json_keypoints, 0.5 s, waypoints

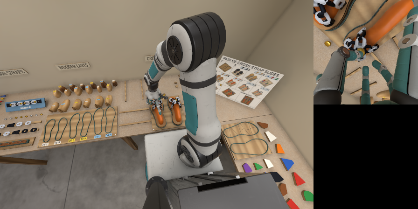R 452 133 121, 0 -2 -100, 5 100 -2, 33, tips 0 -24 145, 112 -37 130, 15 20 147, -15 20 146, -112 -36 130. Base. Camera 5 177 862, 49 -7 -87, -15 -99 0
{"arm": {"points": [452.2, 134.7, 240.7, 451.1, 106.1, 121.1, 453.7, 159.0, 120.2], "thumb": [0.0, -23.9, 145.3], "index": [112.1, -36.6, 129.9], "middle": [14.9, 20.1, 147.0], "ring": [-14.6, 19.8, 146.4], "little": [-112.3, -36.4, 129.8]}, "base": [0.0, 0.0, 0.000]}

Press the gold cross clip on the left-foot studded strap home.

{"arm": {"points": [461.4, 126.1, 263.7, 460.7, 115.9, 143.7, 462.1, 135.8, 143.7], "thumb": [0.0, -3.6, 134.5], "index": [104.7, -33.9, 136.2], "middle": [1.6, 2.7, 136.2], "ring": [-2.3, 2.9, 136.4], "little": [-105.0, -34.3, 136.1]}, "base": [0.2, 0.2, 0.000]}
